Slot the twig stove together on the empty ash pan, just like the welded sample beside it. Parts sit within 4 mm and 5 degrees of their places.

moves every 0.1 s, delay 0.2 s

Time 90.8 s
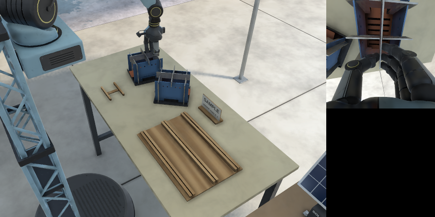C543 R490736629495600507464492593000t500488675i530508678m500508678r470508677e437570596

R500499499
Rt500500499i500501499m500501499r500501499
R500497500t500499499
R500490500t500496500i500504500m500504500r500504500
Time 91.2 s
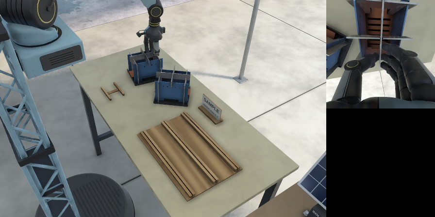C543 R490736629495600507464492593001t500485676i530510679m500510678r470510678e437570596

R500479500t500491500i500510500m500509500r500509500
R499464497t500489500i500512500m500512500r500512500
R496452493t500488500i500513500m500513500r500513500
R490447487t500488500i500512500m500512501r500512501e482453487
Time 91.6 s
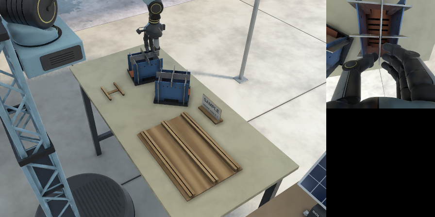C543 R490730629495600507464491593012t500480676i530516678m500515678r470515677e435567596

R486450479i500509500m500509501r500509501e482451483
R485461478499500500500t500496500e485460484
R487475481
R493488490
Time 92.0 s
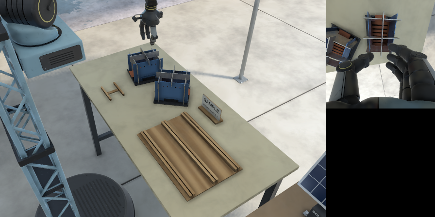C543 R486708623496600508464491593038t500468676i530529678m500529678r470529678e429548590

R498497497
R500500500
hold
R501500500t500502500i500498500m500497500r500498500
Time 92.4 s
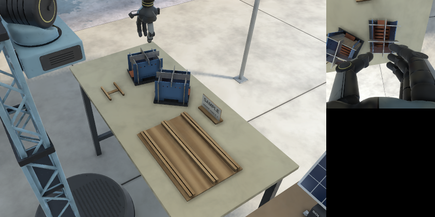C543 R483704619496600507464492593039t500467676i530530678m500530678r470530678e426540586

R504506506t500505500i500495500m500494500r500495500
R508513513r500495500
R512522520499500499500t500505500i500495500m500494500r500495500
R515529524499500498500t500505500i500495500r500495500
